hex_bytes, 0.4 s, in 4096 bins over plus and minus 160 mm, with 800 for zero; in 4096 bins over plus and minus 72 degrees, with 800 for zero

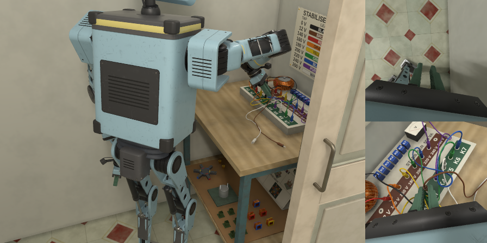R 419 771 1530, 57 78 -28, -43 0 -90, 11. L -373 1208 1391, -26 97 -4, -3 4 100, 20. Base. Camera 1682, -1 52 86, 100 2 0

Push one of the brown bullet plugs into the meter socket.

7CB80A8548067D2803FFF800800800800800800D0A800800800
